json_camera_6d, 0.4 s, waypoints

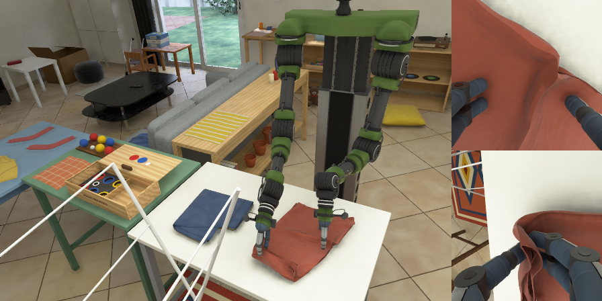R 131 381 1284, -10 99 10, 38 -6 92, 0, tips 0 -5 145, 12 10 148, -12 11 148. L 394 346 1371, 10 85 52, -25 53 -81, 84, tips 0 51 145, 12 -50 146, -12 -50 146. Base. Camera 1852, -9 -85 -52
{"right": {"position": [0.131, 0.381, 1.284], "rotation": [-0.918, -0.131, 0.375, 0.384, -0.057, 0.921], "gripper": 0.000, "thumb": [0.000, -0.005, 0.145], "index": [0.012, 0.010, 0.148], "middle": [-0.012, 0.011, 0.148]}, "left": {"position": [0.394, 0.346, 1.371], "rotation": [0.964, 0.049, -0.263, -0.249, 0.527, -0.812], "gripper": 0.084, "thumb": [0.000, 0.051, 0.145], "index": [0.012, -0.050, 0.146], "middle": [-0.012, -0.050, 0.146]}, "base": [0.000, 0.000, 0.000]}

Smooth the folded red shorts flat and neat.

{"right": {"position": [0.131, 0.381, 1.284], "rotation": [-0.918, -0.130, 0.375, 0.385, -0.057, 0.921], "gripper": 0.000, "thumb": [0.000, 0.026, 0.125], "index": [0.012, -0.017, 0.133], "middle": [-0.012, -0.015, 0.134]}, "left": {"position": [0.395, 0.350, 1.374], "rotation": [0.964, 0.049, -0.263, -0.249, 0.527, -0.813], "gripper": 0.084, "thumb": [0.000, 0.051, 0.145], "index": [0.012, -0.049, 0.146], "middle": [-0.012, -0.050, 0.146]}, "base": [0.000, 0.000, 0.000]}
